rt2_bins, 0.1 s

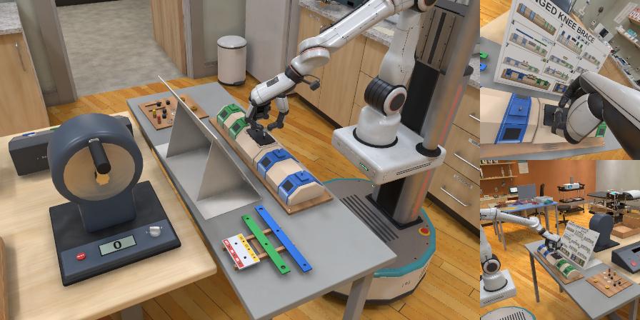R 550 -2 110, 2 1 -100, 94 -34 2, 1, tips 24 50 155, 25 82 157, 9 62 95, -14 59 85, -30 57 77. Base. Camera 1107 1013 825, -34 -73 -59, -91 41 2

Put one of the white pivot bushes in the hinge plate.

0 128 128 127 129 128 128 255 128 128 128 128 128 128 128 128 128 128 128 128 128 128 128 128 128 128
